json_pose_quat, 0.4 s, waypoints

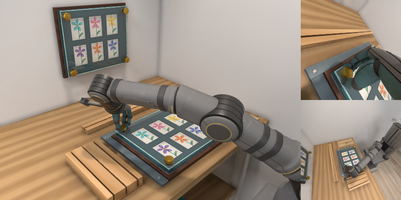R 579 165 48, 0 0 -100, 33 -94 0, 19, tips 10 23 104, 19 55 104, 6 54 105. Base. Camera 12 585 511, 64 -62 -45, -68 -73 2
{"arm": {"position": [0.579, 0.165, 0.048], "rotation": [0.000, 0.986, 0.168, 0.001], "gripper": 0.019, "thumb": [0.010, 0.023, 0.104], "index": [0.019, 0.055, 0.104], "middle": [0.006, 0.054, 0.105]}, "base": [0.000, 0.000, 0.000]}

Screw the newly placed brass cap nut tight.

{"arm": {"position": [0.580, 0.166, 0.049], "rotation": [0.001, 0.848, 0.530, 0.000], "gripper": 0.022, "thumb": [0.010, 0.021, 0.104], "index": [0.019, 0.056, 0.105], "middle": [0.005, 0.055, 0.105]}}
